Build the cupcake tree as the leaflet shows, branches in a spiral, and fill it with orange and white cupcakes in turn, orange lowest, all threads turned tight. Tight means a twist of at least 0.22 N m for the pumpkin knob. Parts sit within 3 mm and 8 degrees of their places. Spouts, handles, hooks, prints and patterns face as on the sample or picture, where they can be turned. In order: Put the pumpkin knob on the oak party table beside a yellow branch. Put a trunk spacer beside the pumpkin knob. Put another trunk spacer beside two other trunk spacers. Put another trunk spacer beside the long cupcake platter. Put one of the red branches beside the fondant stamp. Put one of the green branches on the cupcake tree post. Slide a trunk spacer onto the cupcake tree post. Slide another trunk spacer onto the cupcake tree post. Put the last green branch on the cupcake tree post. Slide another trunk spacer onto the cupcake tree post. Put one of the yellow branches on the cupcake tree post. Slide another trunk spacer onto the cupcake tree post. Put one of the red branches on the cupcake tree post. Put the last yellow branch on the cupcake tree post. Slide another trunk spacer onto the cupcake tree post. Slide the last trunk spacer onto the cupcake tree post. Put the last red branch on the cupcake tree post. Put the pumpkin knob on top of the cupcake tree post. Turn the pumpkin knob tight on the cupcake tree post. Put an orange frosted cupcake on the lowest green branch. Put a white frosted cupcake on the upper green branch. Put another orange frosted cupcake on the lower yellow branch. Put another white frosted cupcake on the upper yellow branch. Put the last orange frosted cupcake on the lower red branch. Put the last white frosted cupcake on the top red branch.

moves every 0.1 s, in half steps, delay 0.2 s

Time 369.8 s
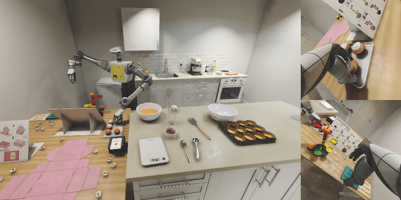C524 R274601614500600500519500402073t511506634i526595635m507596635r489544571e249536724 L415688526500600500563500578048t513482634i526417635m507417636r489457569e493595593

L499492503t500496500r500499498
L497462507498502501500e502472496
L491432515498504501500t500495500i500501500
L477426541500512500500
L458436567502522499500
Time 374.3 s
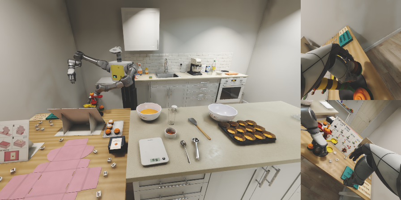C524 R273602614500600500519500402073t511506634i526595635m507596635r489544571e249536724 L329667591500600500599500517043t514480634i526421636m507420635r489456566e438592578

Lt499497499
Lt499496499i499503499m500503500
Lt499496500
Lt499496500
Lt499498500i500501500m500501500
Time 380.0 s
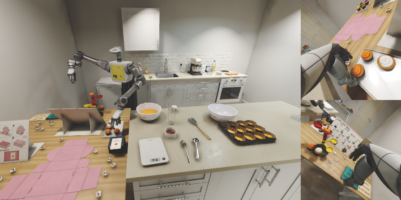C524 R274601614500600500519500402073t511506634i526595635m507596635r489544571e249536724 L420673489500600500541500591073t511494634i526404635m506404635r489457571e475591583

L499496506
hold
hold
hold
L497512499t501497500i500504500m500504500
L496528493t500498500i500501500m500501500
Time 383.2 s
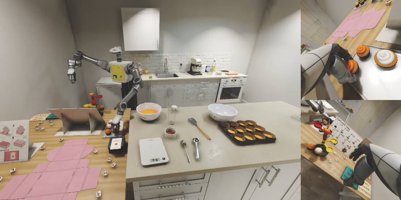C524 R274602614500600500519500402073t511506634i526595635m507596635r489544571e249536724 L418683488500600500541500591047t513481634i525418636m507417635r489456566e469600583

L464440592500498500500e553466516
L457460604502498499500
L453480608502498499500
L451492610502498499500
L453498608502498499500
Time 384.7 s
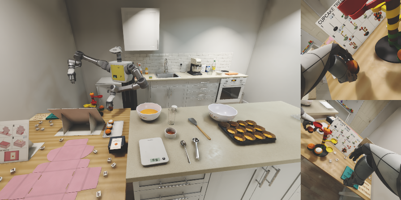C524 R274601614500600500519500402073t511506634i526595635m507596635r489544571e249536724 L383668569502600499529500596045t514480634i526419636m506418635r489456565e480601587

L427476590503502501500e404526483
L420468582503506501500e398518485
L418460572503510501500e396504486
L415452564504514500500t500495499i500503500m500503500e398494489
L413446553503518501500e402480492
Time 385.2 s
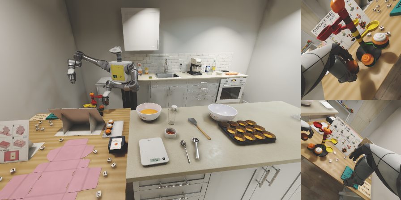C524 R273602614500600500519500402073t511506634i526595635m507596635r489544571e249536724 L364662594502600501530498595045t514480634i526419636m506418635r489456565e456609583

L409442537501518502500e404468495
L406440520501518502500
L406444494501514502500t499495499i500502499
L412452466499510503500t499495499
L423468435498502504500t499495499
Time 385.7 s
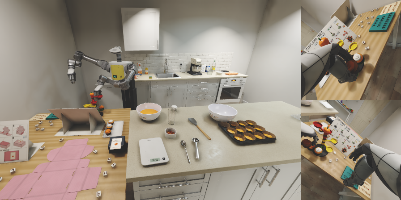C524 R273602614500600500519500402073t511506634i526595635m507596635r489544571e249536724 L338647604502600503545497589044t514480634i526420636m506419636r489456565e429603581

L438484411498492504500t499495500e472476501
L453504397498486504500t499496500e478484502
L466522396495486503500t499496500
L482538419495488503500t499495499
L493546448495490503500t499495499
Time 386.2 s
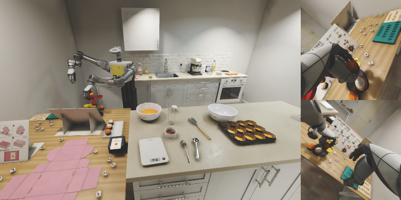C524 R273601614500600500519500402073t511506634i526595635m507596635r489544571e249536724 L320643586502600502542497591044t514479634i526420635m506419636r489456565e416595582

L503532475t499495499
Lt499496499m501503499
L506500498t499496499
Lt499496499
Lt499495499
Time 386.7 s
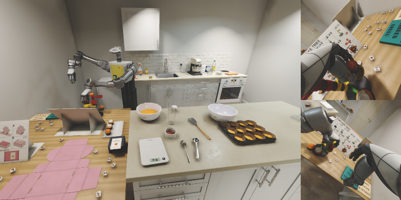C524 R273602614500600500519500402073t511506634i526595635m507596635r489544571e249536724 L316651574500600500536500593043t514479634i526420635m506419636r489456565e415599584

Lt499495499
L504500500t499495500
L506500498t499496500
Lt499496500
Lt499496499
Lt499495499
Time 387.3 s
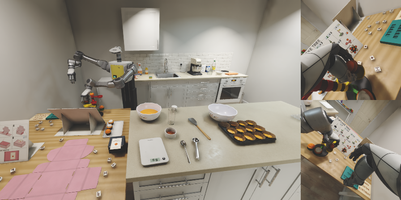C524 R273602614500600500519500402073t511506634i526595635m507596635r489544571e249536724 L317651573500600500536500593043t514479634i526420635m507419635r489456565e415600584

Lt499495499
L502502503t499496499
L503512508t499496499
L503520508t499496499
L503522505t499496500
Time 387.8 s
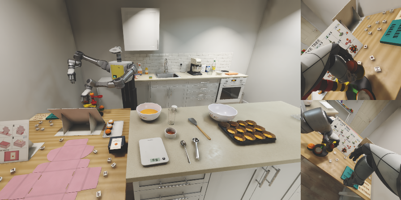C524 R273602614500600500519500402073t511506634i526595635m507596635r489544571e249536724 L316652573500600500536500593043t514479634i526420635m507419635r489456565e415600584

L503520501t499496500
L503520501t499496500
L504516502t499495499
L504506502t499495499
Lt499496499
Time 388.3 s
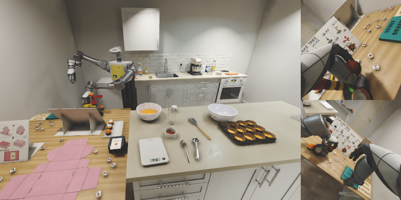C524 R273602614500600500519500402073t511506634i526595635m507596635r489544571e249536724 L317659574500600500536500593043t514479634i526420635m507419635r489456565e415604585

Lt499496499
Lt499496500m499503499
Lt500498500i500501500m500501500
Lt500499500i500499500m501500500
L503498501t500501500m500499500
Li500499500m500499500
Lt500501500i500499500m500499500
Lt500501500i500498500m500498500
L503498501t499505500i500495500m500495500
Lt499509500i500491500m500492500r500501503e497494499
Lt498511500i500489500m500490500r500501504
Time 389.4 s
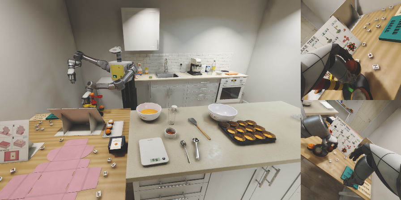C524 R273602614500600500519500402073t511506634i526595635m507596635r489544571e249536724 L317659574500600500536500593047t513481634i526418635m507418635r489456565e415605585

Lt499509500i499490500m500491500r500501505
hold
Lr500500502
hold
hold
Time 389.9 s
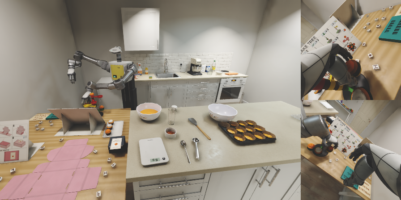C524 R273602614500600500519500402073t511506634i526595635m507596635r489544571e249536724 L317659574500600500536500593072t511493634i525405635m507405635r489457570e415604585

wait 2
L502478503
L502444506
L505422526501500502500
L511422557500500504500e497468492
L528452582499502506500e510486494
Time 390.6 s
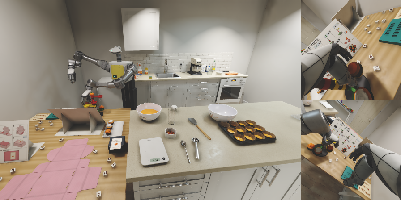C524 R273602614500600500519500402073t511506634i526595635m507596635r489544571e249536724 L317651575500600500536500593073t511494634i525404635m507405635r489457571e415601584

L551494591e524516497
L574528583499502503500e538534500
L591544568
L601548547499502498500
L608552524
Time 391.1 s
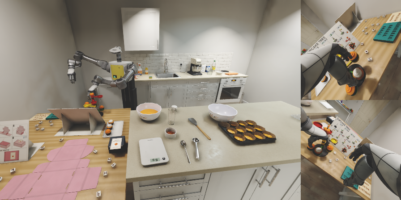C524 R273601614500600500519500402073t511506634i526595635m507596635r489544571e249536724 L329647596495600498537504593073t511494634i525404635m507405635r489457571e421601582

L609554499e604524500
L606552477503502498500e615508502
L601550457e621500508
L594546440503502498500e620490513
L588542427503502498500e613480518
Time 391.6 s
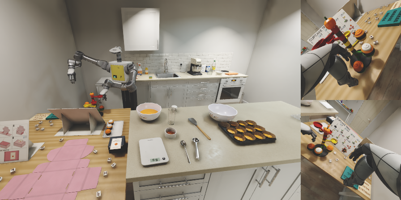C524 R273602614500600500519500402073t511506634i526595635m507596635r489544571e249536724 L357661596496600498539503592073t511494634i525404635m507405635r489457571e447609582

L581538419503502498500e603474520
L577532413e587472520
L572528409503502501500e572470520
L567524405503504501500e560470519
L565518401502506499500e545468514
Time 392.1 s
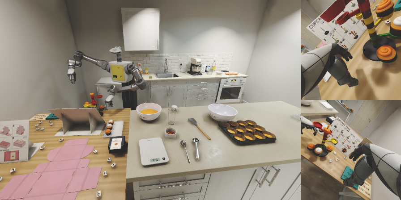C524 R274602614500600500519500402073t511506634i526595635m507596635r489544571e249536724 L379672573498600501541500591073t511494634i525404635m507405635r489457571e476604586

L558510398502508499500e531466508
L552498393500510500500e518464503
L541484393497516499500e504462495
L528468392494522499500e490456488
L516472407494524499500
